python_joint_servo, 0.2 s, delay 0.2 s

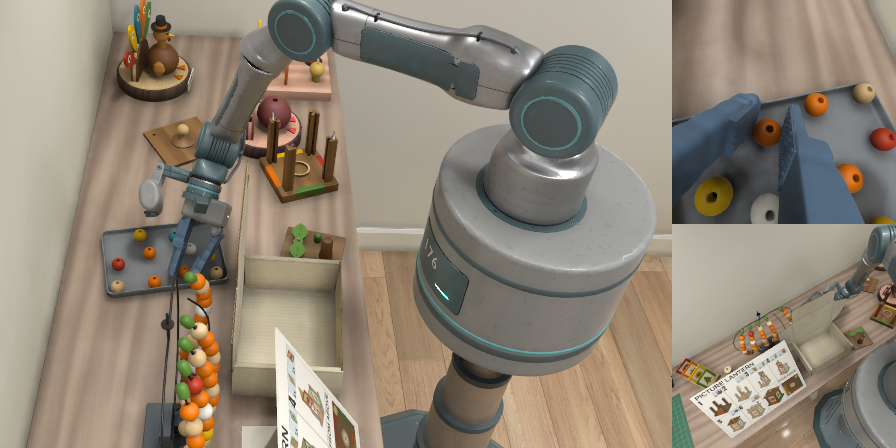R joints 49 87 72 64 54 22, 527 -297 25, 46 57 -68, 80 -59 5, 23. Torso joints 426. Base. Camera 734 757 1218, -32 -64 -70, -93 35 10
arm.servo_j([0.855, 1.524, 1.250, 1.109, 0.941, 0.383])
arm.gripper.move(0.023)
torso.move(0.426)
base.move(0.000, 0.000, 0.000)

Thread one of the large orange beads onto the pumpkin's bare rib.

arm.servo_j([0.844, 1.432, 1.341, 1.100, 0.940, 0.390])
arm.gripper.move(0.000)
